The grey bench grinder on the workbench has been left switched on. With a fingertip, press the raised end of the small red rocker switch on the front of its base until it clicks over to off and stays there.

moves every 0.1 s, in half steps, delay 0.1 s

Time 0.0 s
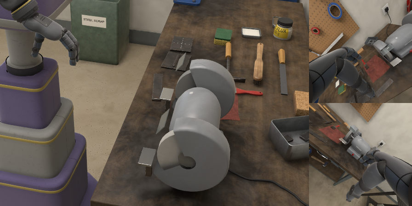C535 R447633491500600500598500481083t517489604i526592607m507592607e383544450 L510613552500600500402500519083t517511604i526408607m507408607e489565634

R498498502 L498498504
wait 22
Rt509506502i500504499m500504499
Rt532526501i500517495m500517495
Rt547554488i500529487m500529487
Rt539571472i500534478m500534478
Rt516561471i500524480m500524480
Rt499538478i500513486m500513486
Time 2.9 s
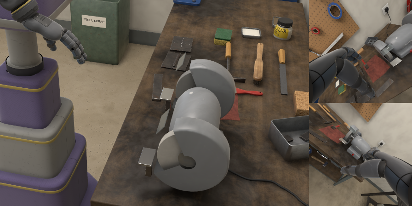C535 R447633491500600500598500481069t564535596i526619595m507619595e383544450 L510613552500600500402500519083t517511604i526408607m507408607e489565634

Rt496515491
Rt496508495
hold
hold
R504514502
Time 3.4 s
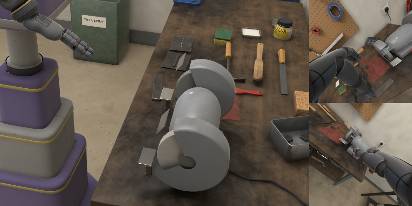C535 R447633491500600500598500481043t564573574i526632582m507632582e383544450 L510613552500600500402500519083t517511604i526408607m507408607e489565634

R514538503500500496500
R524564501498500494500
R530582498498500494500
R536590498498500494500
R538592502498500494500
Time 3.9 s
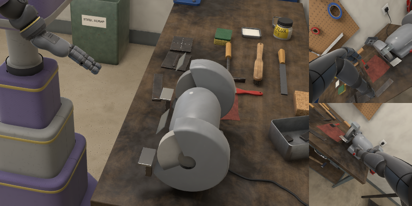C535 R452646490503600500598497481042t563575574i526632581m507632581e376567453 L510613552500600500402500519083t517511604i526408607m507408607e489565634

R540592502500500492500
R540590500500500492500
R542590498498500492500
R544588498498500492500e531574550
R546586498498500492500
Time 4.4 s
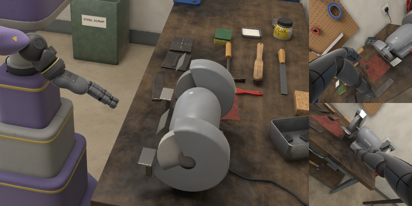C535 R465675489510599498598490481042t563575574i526632581m507632581e378600469 L510613552500600500402500519083t517511604i526408607m507408607e489565634

R548584496498500494500
R548580496498500494500
R550570493498500494500
R546552494498500494500
R538532494
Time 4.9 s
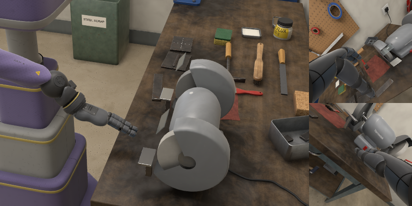C535 R478695487515599497597485481042t563575574i526632581m507632581e389613482 L510613552500600500402500519083t517511604i526408607m507408607e489565634

R522516497
R508504500
hold
hold
hold
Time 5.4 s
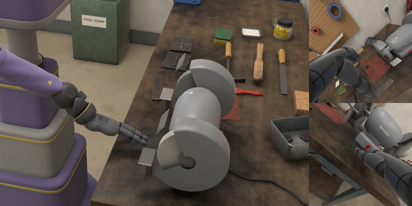C535 R484701486517599496597483481042t563575574i526632581m507632581e395616487 L510613552500600500402500519083t517511604i526408607m507408607e489565633

hold
R498494502
R496494504
hold
R498496502
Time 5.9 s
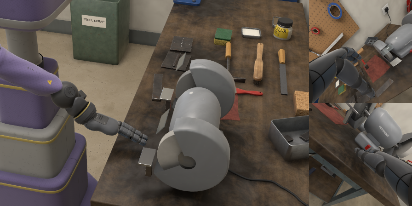C535 R484700487517599496597483481042t563575574i526632581m507632581e395616487 L510613552500600500402500519083t517511604i526408607m507408607e489565634

hold
R498496502500500498500
hold
hold
R498498502
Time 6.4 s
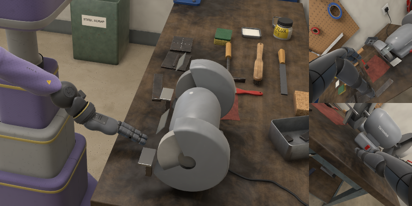C535 R484700486517598496597482481042t563575574i526632581m507632581e394616487 L510613552500600500402500519083t517511604i526408607m507408607e489565634

hold
hold
hold
hold
hold
